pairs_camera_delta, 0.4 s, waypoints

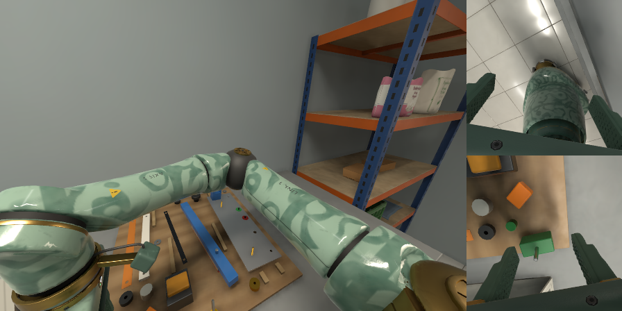R -195 268 230, 0 94 35, 53 30 -80, 63. L -368 415 -84, 6 95 30, 25 -31 92, 110. Base. Head -46 20. Camera 423, 0 -94 -35

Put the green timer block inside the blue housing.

R: position x=-25 y=-2 z=+3 rotation rx=+0.0 ry=-0.5 rz=+0.1 | L: position x=+0 y=+0 z=+0 | base forward=+0 left=+0 turn_left=+0.0
